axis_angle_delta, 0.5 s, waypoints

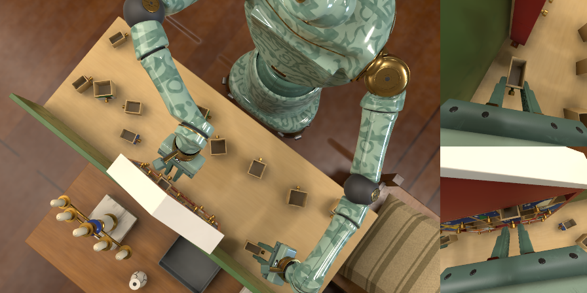R 626 -41 264, 56 1 -83, 0 -100 0, 18. L 656 302 88, 14 -55 -83, -97 -24 0, 29. Base. Camera 569 84 1335, -8 -6 -100, -62 79 0

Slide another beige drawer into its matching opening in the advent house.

right position: 1.0 0.0 -0.1; rotation: -0.43 0.79 0.44 0.1
left position: 0.0 0.0 0.8; rotation: 0.30 -0.88 0.37 0.1; gripper: 0.0
base: 0.0 0.0 0.0
